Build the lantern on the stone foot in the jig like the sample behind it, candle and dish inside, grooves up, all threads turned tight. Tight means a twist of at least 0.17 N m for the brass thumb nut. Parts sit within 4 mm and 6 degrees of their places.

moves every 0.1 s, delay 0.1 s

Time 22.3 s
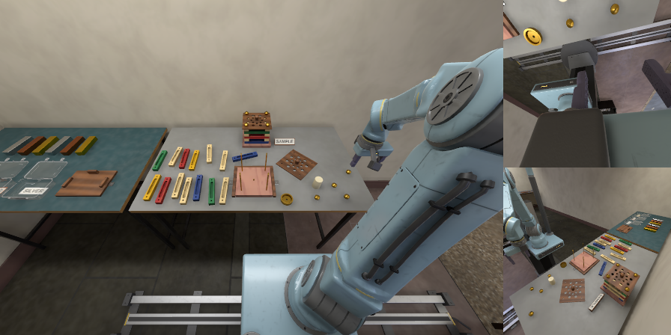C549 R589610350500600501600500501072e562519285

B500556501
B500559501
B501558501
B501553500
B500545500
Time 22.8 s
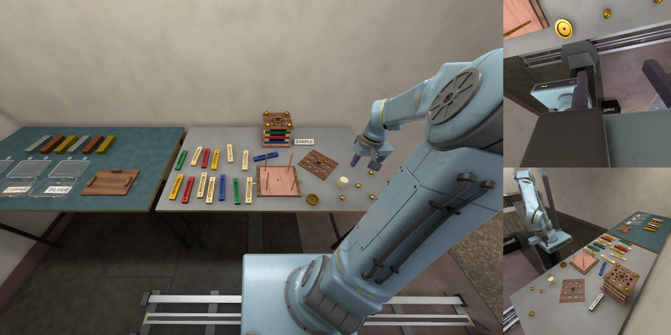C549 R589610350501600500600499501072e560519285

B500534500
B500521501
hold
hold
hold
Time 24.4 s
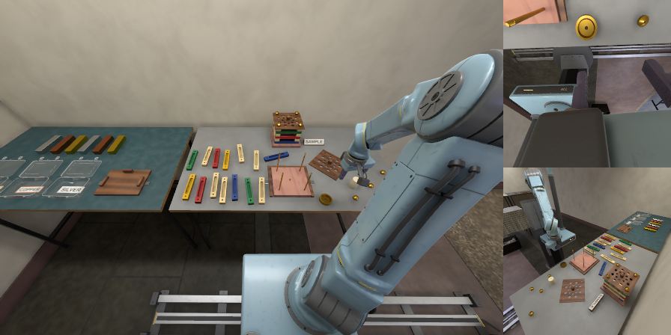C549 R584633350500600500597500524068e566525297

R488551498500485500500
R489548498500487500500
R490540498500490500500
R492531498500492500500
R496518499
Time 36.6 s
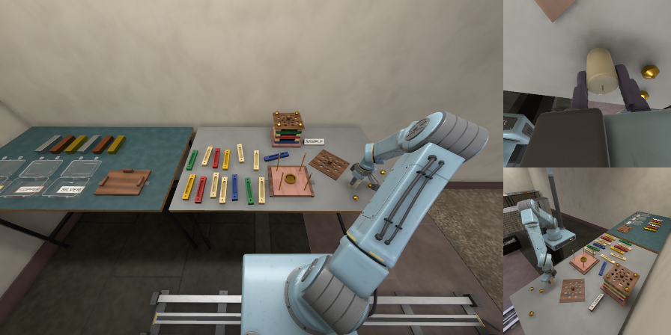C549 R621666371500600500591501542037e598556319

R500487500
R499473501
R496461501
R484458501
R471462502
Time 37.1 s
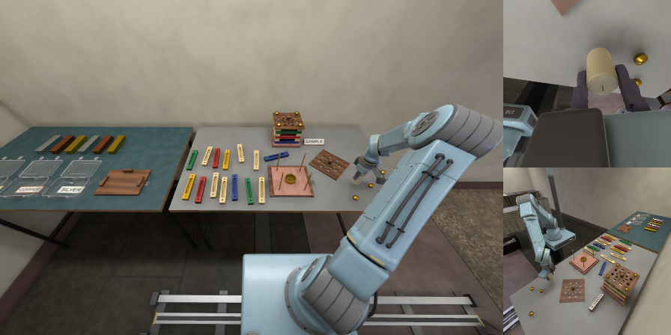C549 R618651371500600500591500542037e593547314

R457471504
R447478505
R443482505
R442483504
R441483504500500500500
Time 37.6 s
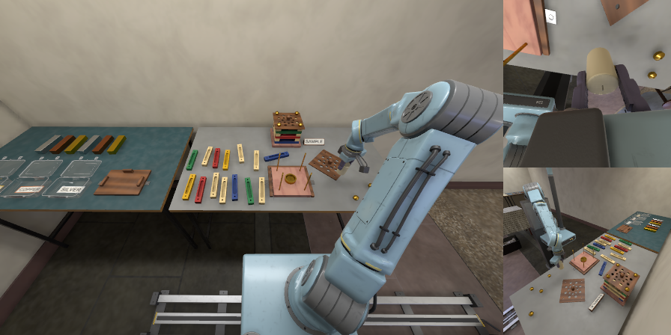C549 R590638373500600500591500542037e576536312

R441483505
R441483505
R443484505
R443484505
R444484504
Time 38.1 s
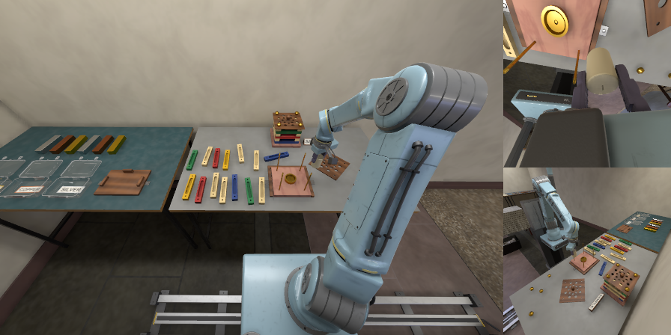C549 R558629375500600500591500542037e560530310

R452486504
R463489503
R478493502
R490497501
R497499501
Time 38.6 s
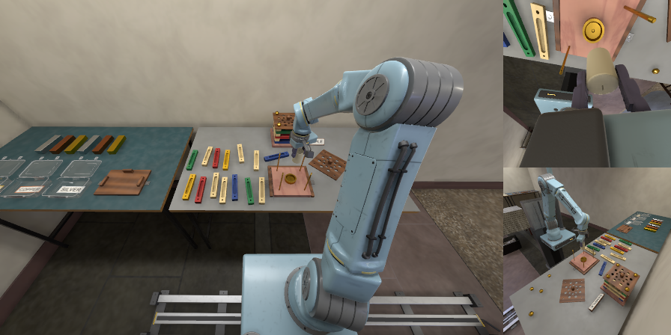C549 R541624377500600500591500542037e552528310

hold
hold
hold
R500504500
R500509499499500499500
R499522499
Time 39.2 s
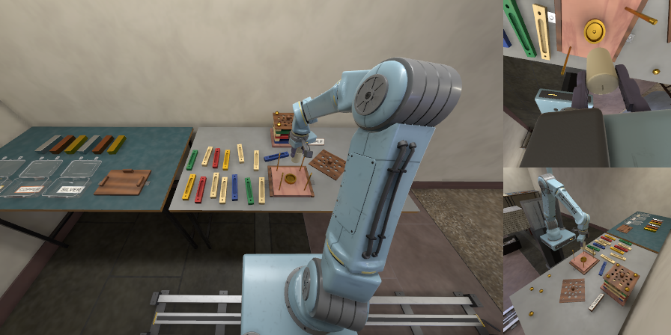C549 R541626377500600500591500542037e552529311

R499534500499500499500e505512519
R500542500
R501545500
R500545500
R500542499
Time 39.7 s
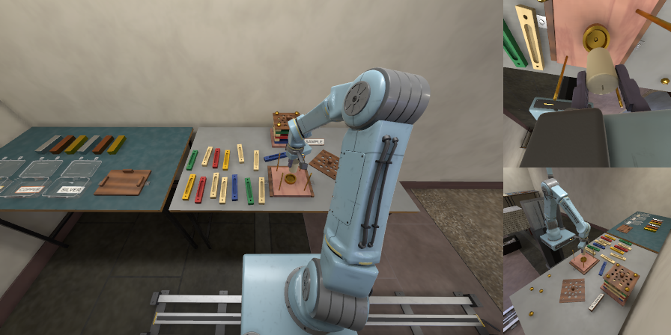C549 R541646377501600499591500542037e553538323

R500531499
R500520500
R500511500
R500505500
hold
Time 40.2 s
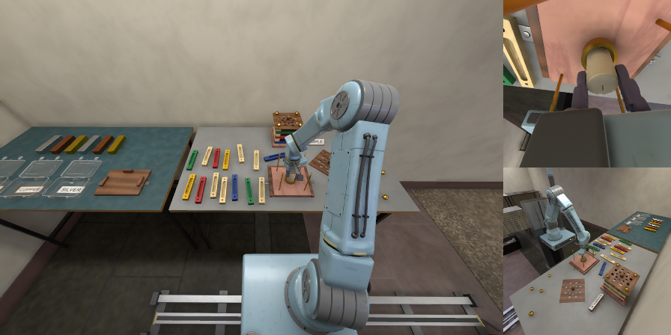C549 R541659377501600499591500542037e553543329

hold
R500501500500500500511
hold
hold
hold
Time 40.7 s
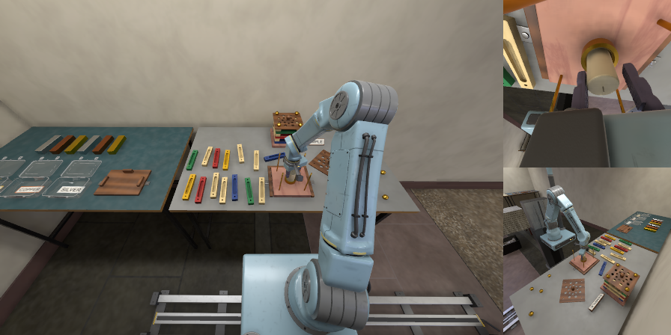C549 R541659377501600499591500542048e553543329

R499499500
hold
R498498499
R498494499
R499487500
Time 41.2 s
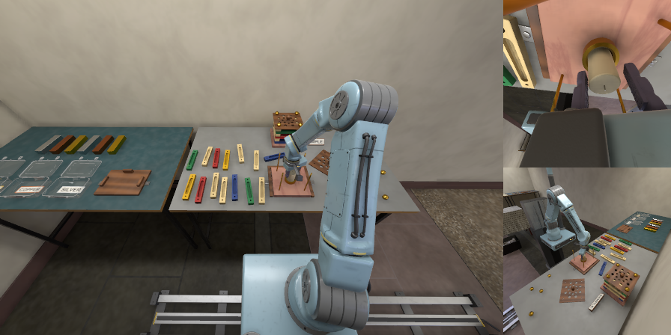C549 R540657376501600499591500542048e552543328

R500473501
R500461503500503500500
R497457511500511500500
R494462522500521500485
R491474535500533500500
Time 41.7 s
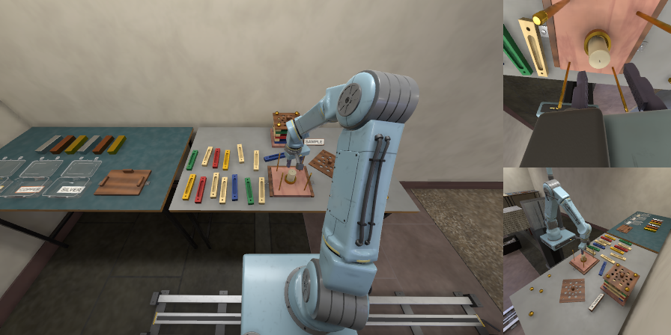C549 R539639381501600499596500526047e550536321

R489485543500542500500
R488499548500546500500
R489511547500545499500
R488525546500545499500
R488535544501544500500
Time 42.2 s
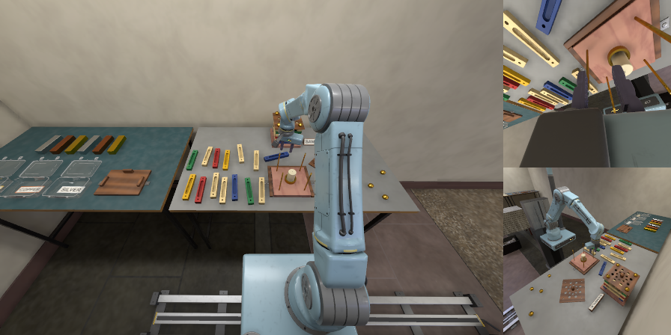C549 R533640406500600499585499447033e539550335

R490539543501542500500
R491539541501539500500
R491535536500531500500
R493527528500522500500
R497517517501513500500
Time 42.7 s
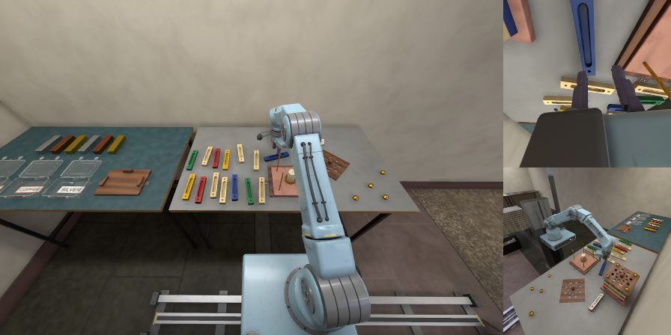C549 R527660427500600499534499406033e530576351

R499508507501505500500
R500501502
hold
hold
hold
R502504501
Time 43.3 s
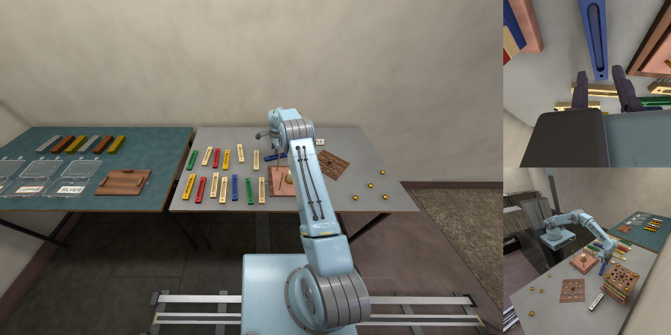C549 R527661428500600500532500405033e530579352

R505509501
R508516500
R510522500
R509524501
R505521501
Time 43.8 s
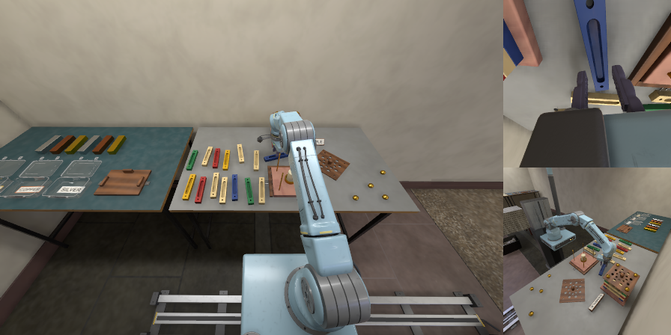C549 R531670428500600500532500405033e532584354

R502514500
R500508499500501500487
R500504499
R500501499
R501501499
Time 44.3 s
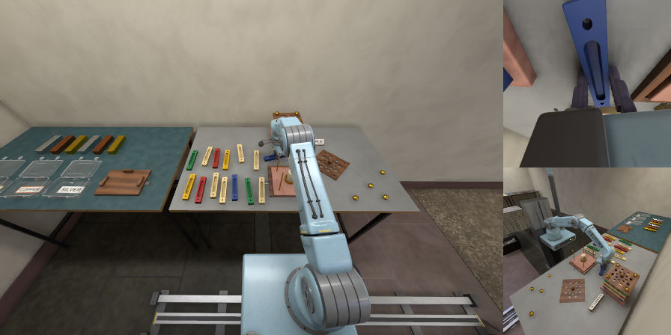C549 R531674428500600500532500405027e532586355

hold
hold
R500501500500500500490
R500500500
R500496500
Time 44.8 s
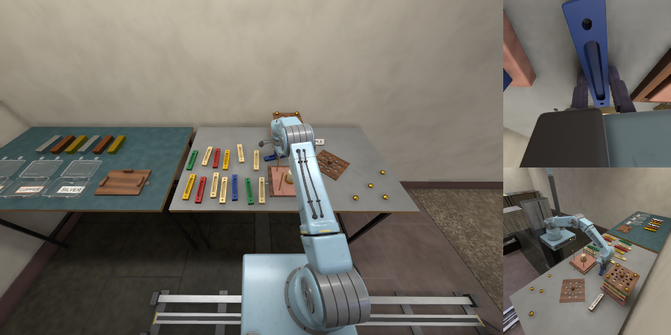C549 R531674428500600500532500405027e532586355

R500489500
R500474499
R500461496
R501453488500501500500e503462485
R502453480500503500500
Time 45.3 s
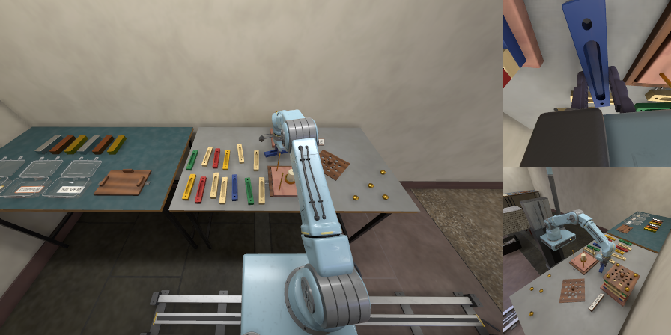C549 R532656424500600500530500405027e533574351

R503454472500504500500
R504457465499505499500
R504460461499506499500
R504465458500506500500
R505475454500507500500
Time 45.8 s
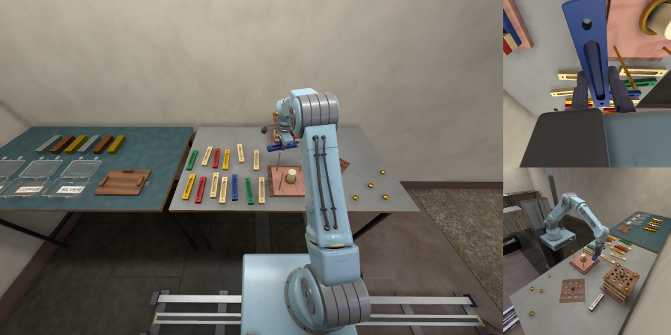C549 R534635404500600501521501402027e533548334

R506486449499507500500
R505495446499508500500
R506499444500508500500
R506501444500508500500
R506501446499508500500
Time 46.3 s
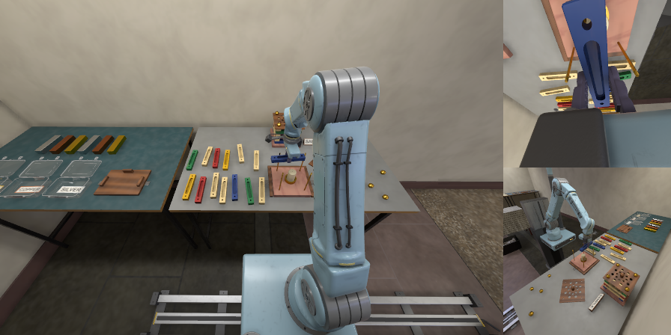C549 R537633375500600501506501400027e533531314

R505500454499506500500
R504500465500504500500
R502501479
R501500490
R500500497
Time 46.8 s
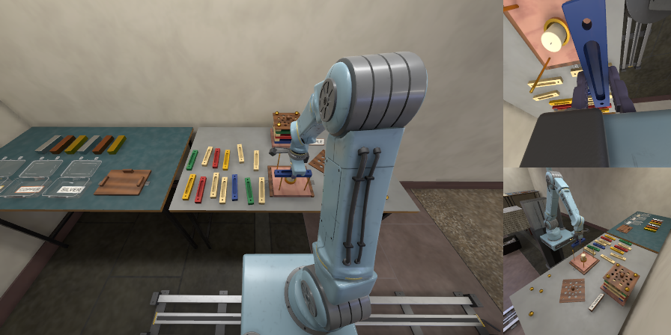C549 R539633361500600501501501400027e535525303

hold
hold
hold
hold
R507499506501500499500
R514499512502500497500
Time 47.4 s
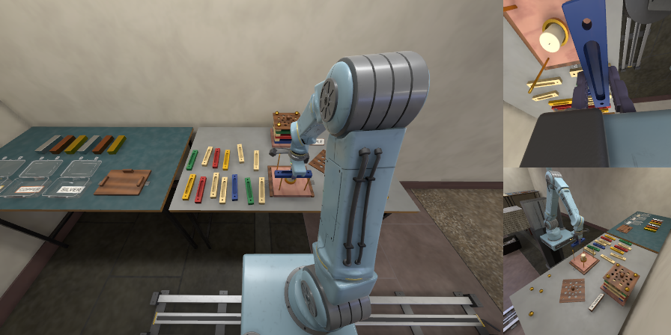C549 R541633363501600502501502400027e535525304

R515500513503500497500
R512501510503500498500
R508503506
R503506503
R500508500
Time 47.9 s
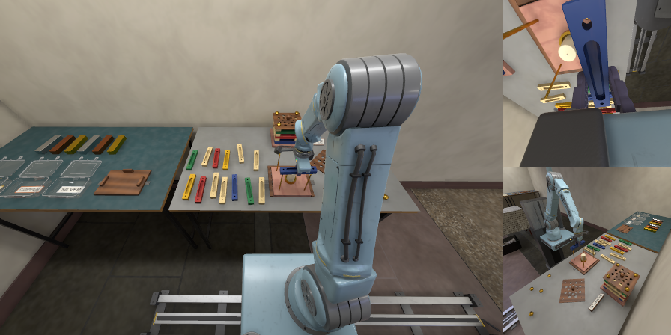C549 R545634367503600505501505400027e535527306

R499508499
R500508500
R500509500
R500509500499500501500
R500507500498500502500
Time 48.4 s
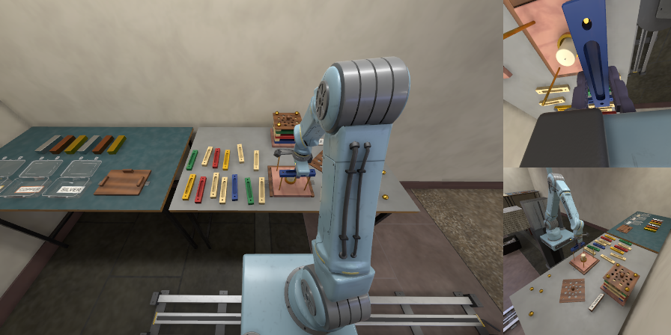C549 R545639366503600504501504400027e535528310

hold
R500501500
hold
hold
R500504500499500501500
R500510500498500502500
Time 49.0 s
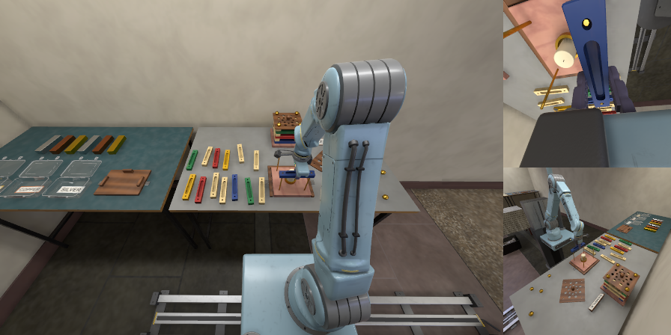C549 R545640367502600503501503400027e536529311

R500522500
R500533500499500501500
R500541500
R500542500e507522529
R500538499
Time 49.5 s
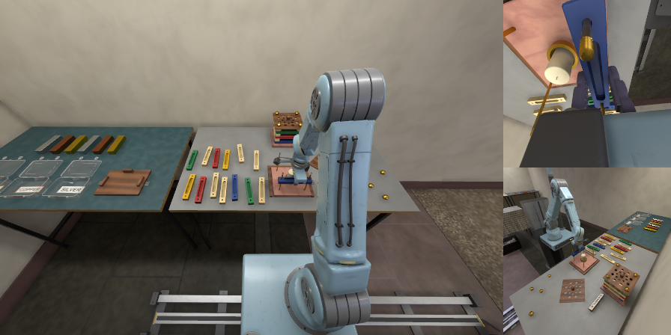C549 R545658367500600500501500400027e538538324

R500533499
R500521500
R500510500500500500510
R500503501500500500506
R500501502
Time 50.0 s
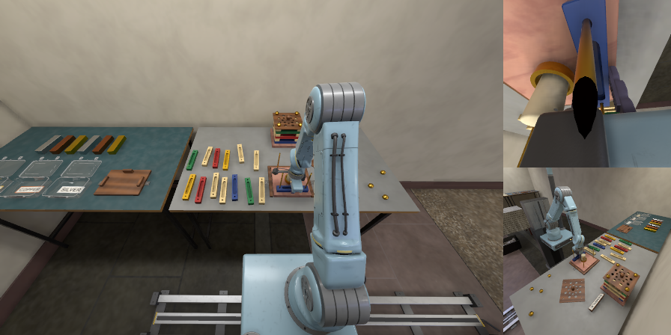C549 R545669367500600501501501400031e539545331

hold
hold
hold
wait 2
R500495500
R500488500
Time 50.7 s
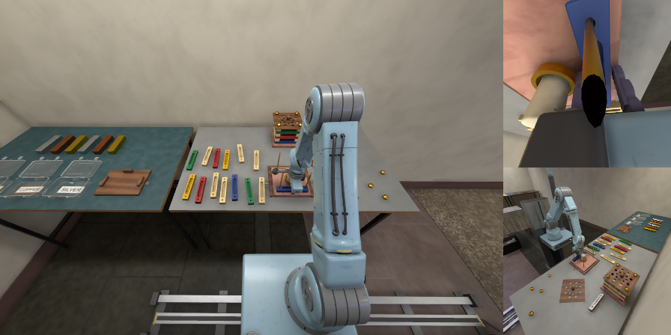C549 R545667367500600500501500400033e539544331

R499474500
R497461500500498500500
R491452500500493500500
R484450500500489500500
R475453500500484500500
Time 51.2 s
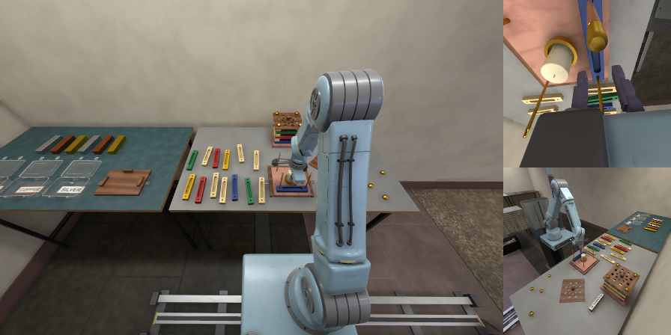C549 R541647367499600501510501400033e536532316

R468460499500479500500
R460475499500473500500
R452489499500468500500
R449505499500467500500
R448516499500466500500
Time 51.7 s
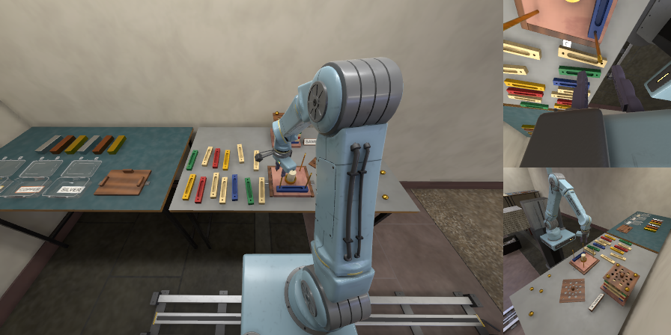C549 R516637366499600500563501422033e530528309

R449523499500466500500
R450526498500466500500
R450527499500466500500
R450527499500467500500
R451527498500468500500
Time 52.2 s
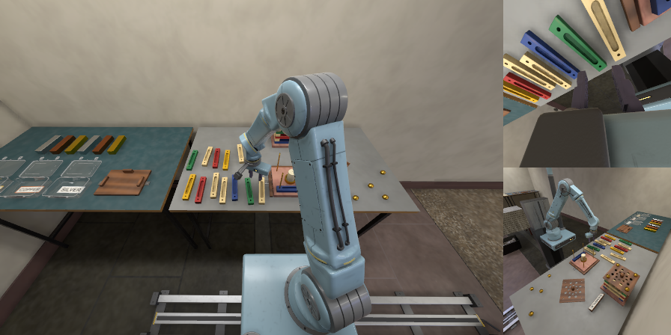C549 R488651365500600500597500475033e518538319

R452526498500470500500
R460521499500477501500e482521515
R469516499500484501500e486517511
R481510499501491500500e490510506
R491504500e495504502
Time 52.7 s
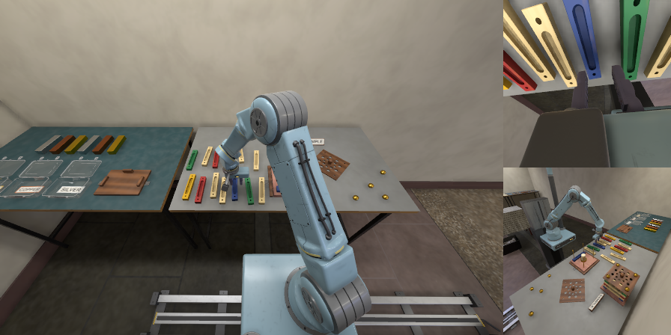C549 R472660365500600500600500508033e509548326

R498501500e498502501
Re500501500
R500500500
hold
R500501501
R500504502
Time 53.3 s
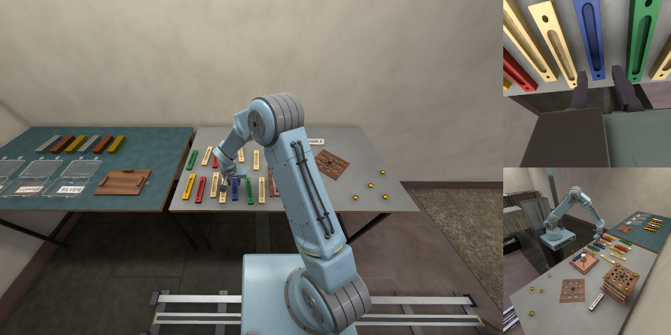C549 R471660365500600501600500508033e508548326

R499508504
R498515509
R498522512
R499525509
R500522504
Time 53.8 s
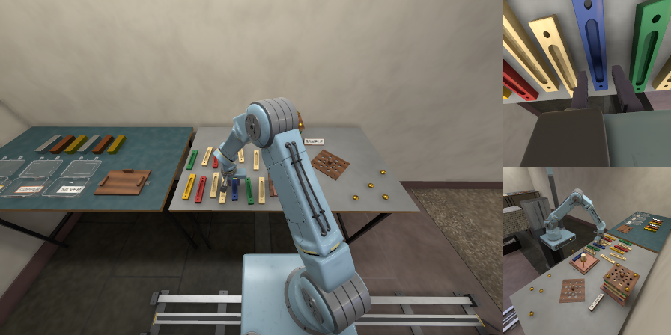C549 R471668369500600500600500508033e506555331

R500515501
R500508501500500500487
hold
R501501500
R502500500
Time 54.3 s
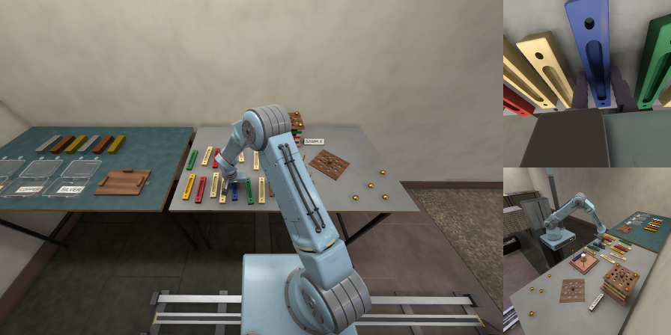C549 R471674369500600500600500508027e504558333

hold
hold
R500500500500500500490
hold
hold
